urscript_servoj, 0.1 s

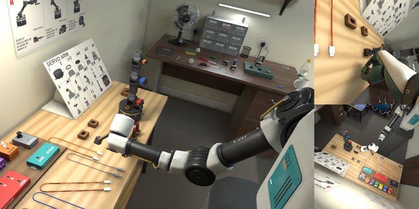R joints 26 7 63 -36 -73 38, 515 -409 39, -28 -32 -90, 75 -67 0, 9, tips 16 30 124, 15 65 125, 7 44 66, -10 42 59, -22 41 53. Torso joints 351. Base. Camera 263 329 758, 15 -82 -55, -94 -29 17
servoj([0.4588, 0.1175, 1.1004, -0.6335, -1.2792, 0.6572])
rq_move(231)
set_thumb([0.016, 0.030, 0.124])
set_index([0.015, 0.065, 0.125])
set_middle([0.007, 0.044, 0.066])
set_ring([-0.010, 0.042, 0.059])
set_little([-0.022, 0.041, 0.053])
set_torso([0.351])
set_base([0.000, 0.000, 0.0000])

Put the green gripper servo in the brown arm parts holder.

servoj([0.4560, 0.1162, 1.0738, -0.6378, -1.2473, 0.6693])
rq_move(255)
set_thumb([0.016, 0.035, 0.123])
set_index([0.016, 0.060, 0.124])
set_middle([0.007, 0.044, 0.065])
set_ring([-0.010, 0.041, 0.059])
set_base([0.000, 0.000, -0.0002])
